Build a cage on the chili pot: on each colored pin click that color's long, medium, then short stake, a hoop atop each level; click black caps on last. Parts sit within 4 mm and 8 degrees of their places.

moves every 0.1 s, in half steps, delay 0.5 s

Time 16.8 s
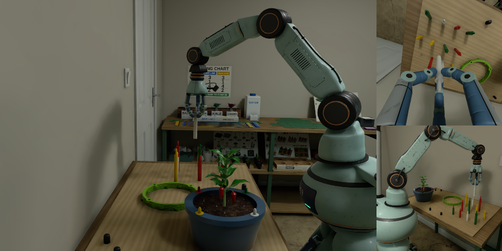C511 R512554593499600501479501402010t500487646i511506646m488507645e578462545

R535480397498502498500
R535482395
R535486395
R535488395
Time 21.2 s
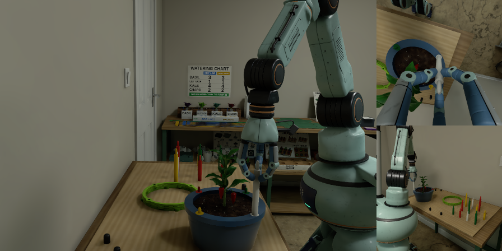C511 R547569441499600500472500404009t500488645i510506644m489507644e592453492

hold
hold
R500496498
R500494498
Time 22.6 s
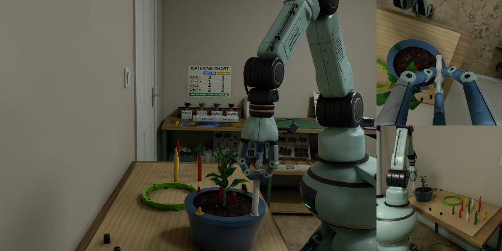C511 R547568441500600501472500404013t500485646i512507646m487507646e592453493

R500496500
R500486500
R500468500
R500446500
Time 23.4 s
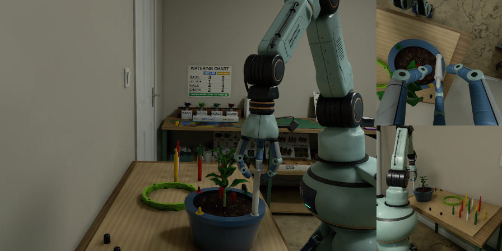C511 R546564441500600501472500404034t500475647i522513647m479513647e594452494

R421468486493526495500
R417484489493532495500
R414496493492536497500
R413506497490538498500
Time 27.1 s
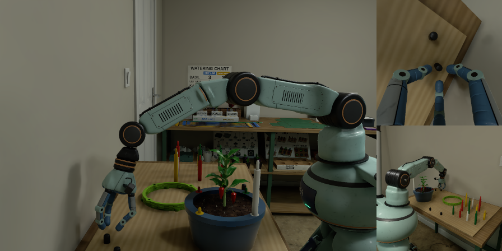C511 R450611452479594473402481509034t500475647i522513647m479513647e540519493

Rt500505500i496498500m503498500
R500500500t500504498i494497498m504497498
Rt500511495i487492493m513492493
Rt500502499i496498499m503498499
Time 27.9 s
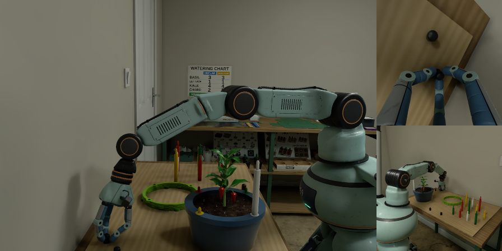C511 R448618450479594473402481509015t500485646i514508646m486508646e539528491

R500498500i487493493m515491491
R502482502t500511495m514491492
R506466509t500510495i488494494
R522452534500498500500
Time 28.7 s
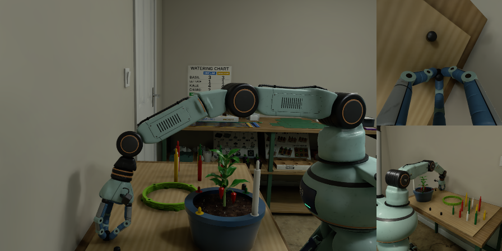C511 R449614451479594473402481509012t500486646i512506645m487507646e539523492

R571476580507474495500
R576484577505472495500
R580488573505472497500t500511495i487494493m514491491
R585494572507472497500
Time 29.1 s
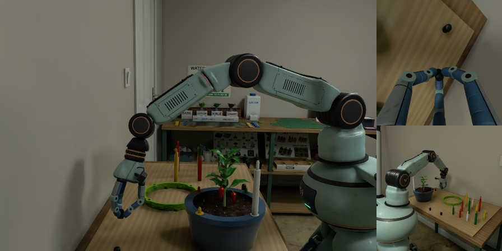C511 R460604466481594472402480502012t500487646i512507645m487507646e544499501

R587498569507472495500
R588504563507472497500
R589508561507472497500
R591514557507474497500t500510495i488494494m514491492
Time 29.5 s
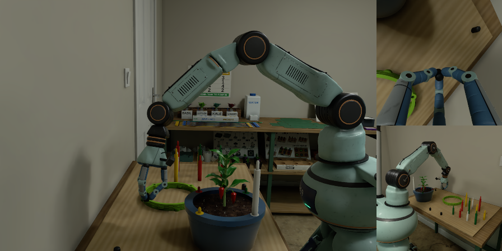C511 R477599483488595472403482481012t500486645i512507645m487507646e551484509

R594518554507474497500
R595524548507472497500t500509495i489495494m513492492
R594532543506472499500
R585540534504476499500
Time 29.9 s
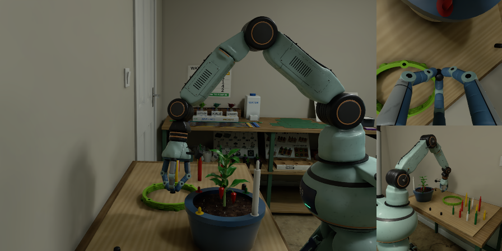C511 R497600497494597475409484461012t500487646i512507645m487507646e558474515

R576544528504480499500
R554544518504486499500t500510495i488494494m514491491
R531540508502492498500
R516524503t500511495m515491491
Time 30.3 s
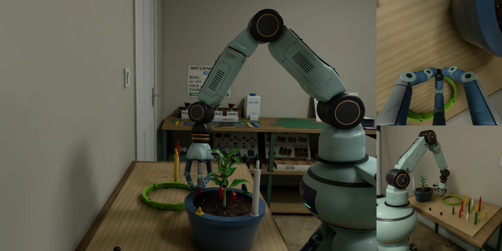C511 R516604507499598478418486445012t500487645i512507645m487507646e562470519

R504508501502498500500
hold
R500500500
Rt500509495i489495494m513492492
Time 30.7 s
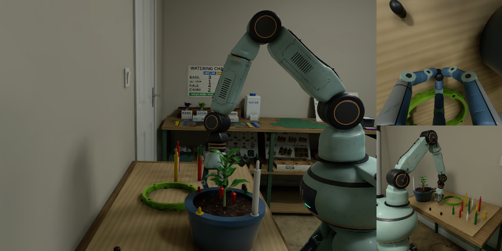C511 R531614512502598480426488434012t500487645i512507645m487507646e561472522

R500508502
R500516502i490495495
R500516500
R500510500t499510495i489494494m514491491
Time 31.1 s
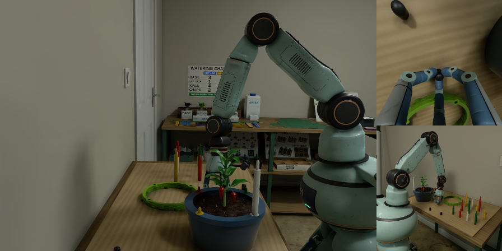C511 R531615512502598481427489433012t500487646i512507645m487507646e560472522

Ri488494494
R500504500t499511495i487494493m515491491
Rm515490491
hold
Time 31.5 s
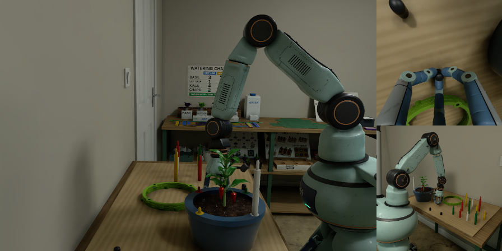C511 R531617513502598481427489433012t500487645i512507645m487507646e559473522

R500500500
hold
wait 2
R500500500
hold
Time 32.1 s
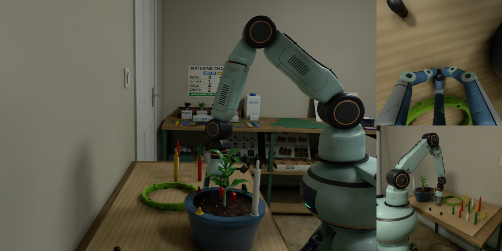C511 R531618513502598481427489433012t500487645i512507645m487507645e558474522

hold
hold
Ri488494493m514491491
R500502500t500505497i494497497m507495496
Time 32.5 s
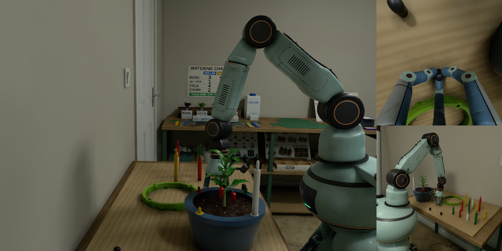C511 R531618513502598481427489433012t500487646i512507645m487507645e558474522

Rt500499500i501500500m500500501
R500502500t500497500i502501500m498501500
Rt500496500i503502500m496502500
Rt500491500i507505500m492504500
R500502500t500491501i508505501m492505501
Rt500494501m495503501
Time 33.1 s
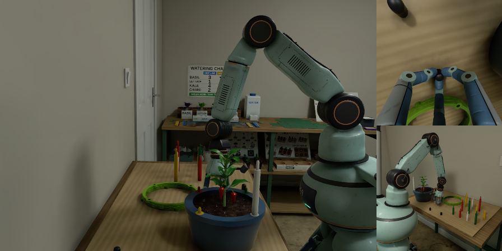C511 R531618513502598481427489433013t500486645i512507645m487508645e558474522

Rt500496501
Rt500496501
Rt500495501
Rt500495502
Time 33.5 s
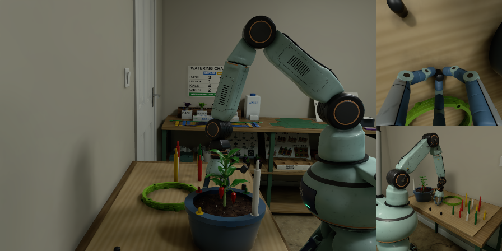C511 R531618513502598481427489433025t500480646i517510646m481510646e558474522

Rt500495502
Rt500495502
R500490500
R500472502t500494502
R494448511500502500500t500499500
R483424525502506500500t500502499
R473412540504512501500t500503499
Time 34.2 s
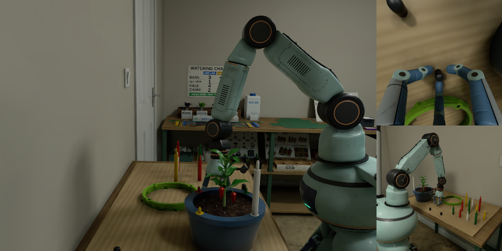C511 R531618513502598481427489433033t500477646i522513646m478512647e558474522

R463410550506518499500
R457416557507522497500
R454422563506524499500t500501500
R451428566508524499500
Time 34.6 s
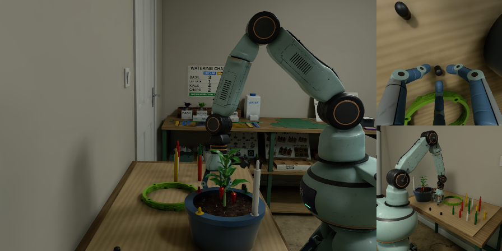C511 R531612514502598481426489433036t500471648i522513646m478512647e563470522

R449436570509524497500
R444444575509524497500
R441452577508524499500
R438464582508524499500
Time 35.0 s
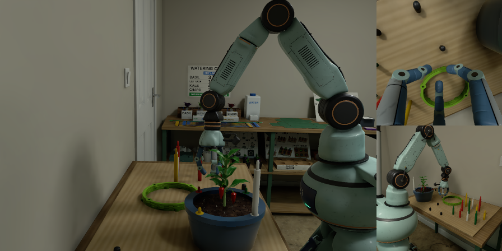C511 R523593524500599485418491443035t500474647i522513646m478512647e573460524

R438478584509524497500
R436496582509524497500
R442514575509522497500
R457528559506518499500
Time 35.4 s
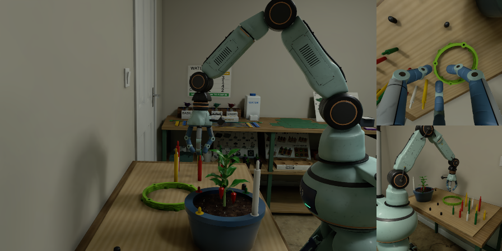C511 R512578540499600491409495459034t500475647i522513646m478512647e576459528

R473538538504512501500
R487530518502506500500
R495514505502502500500
hold
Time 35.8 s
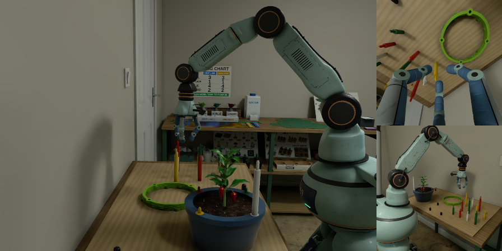C511 R498573558499600496403498476034t500475647i522513646m478512647e569466535

hold
R500502500
R498516498
R498534498
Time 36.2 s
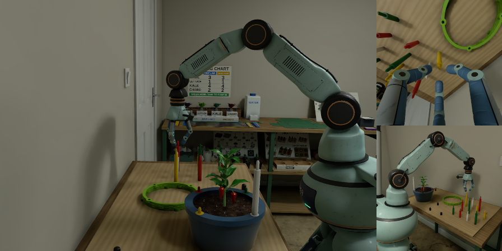C511 R491580568500600499401500486034t500475647i522513646m478512647e561475540

R500550498
R500560500t500501500i499500500m501500500
R500552500t500504499i495497498m506497498
R500538500t500505500i496498500m504498500
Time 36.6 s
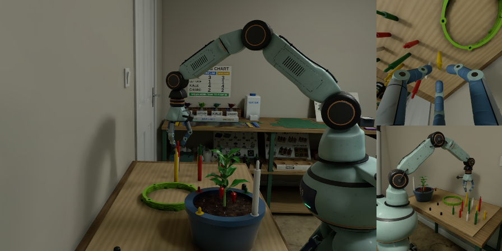C511 R491580568500600500401500486034t500475647i522513646m478512647e561475540

R500520500i497498500m503498500
R500508500t500507497i492495496m508495496
Rt500504500i497498500m503498500
Rt500503501i498499501m502499501
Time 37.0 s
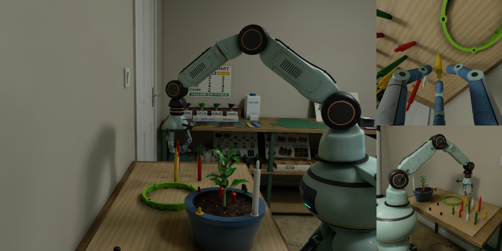C511 R491590567500600500401500486034t500475647i522513646m478512647e558479541

Rt500501502m500500503
Rt500503501i498499501m502499501
Rt500504498i495497498m505497498
Rt500513494i485491492m515491491
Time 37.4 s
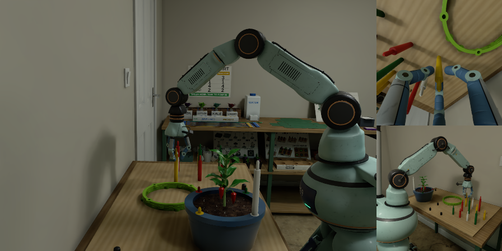C511 R491595567500600500401500486022t500481646i517510645m484510646e556482541

Ri487492493m514492492
hold
R500498500i488493493
R500482500
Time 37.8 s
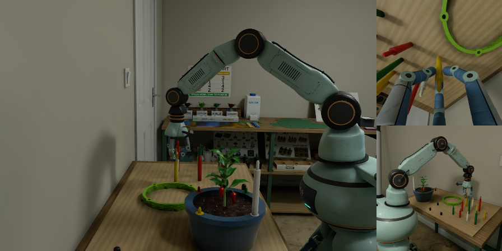C511 R491596567500600500401500486015t500485647i514508646m486508647e556482541

R499464496t500509495
R499446473
R497436447t500509496i489493494m512493494
R497436424500502500500
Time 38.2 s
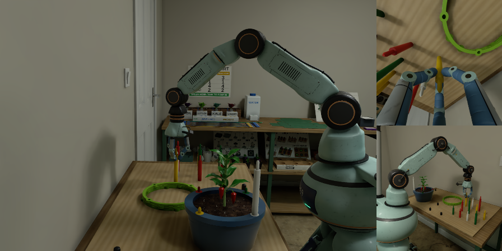C511 R491596567500600500401500486011t500487646i512507645m488507646e556482541

R500444411500504500500i488493494m512492493
R499450404500506500500
R499454404498506498500
R501458403498508498500i489494494m511493494
